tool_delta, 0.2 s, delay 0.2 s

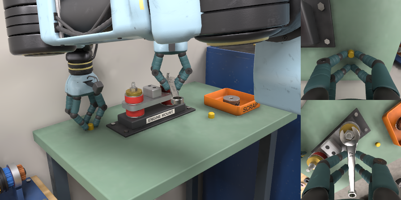R 45 238 766, 0 100 -3, 100 0 2, 13, tips 19 -14 130, 19 16 131, -19 16 131, -19 -12 130. L -179 329 746, 0 100 0, -78 0 -62, 13, tips 19 14 131, 19 -14 132, -19 -7 130, -19 6 130. Base. Camera 346, -1 35 94, 100 4 0

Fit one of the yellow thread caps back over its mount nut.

R499496499501500500487t500519491i499465479m499466479r499529483 L499501492500500500487t500495499i500508497m500503499r500497499 B500500500
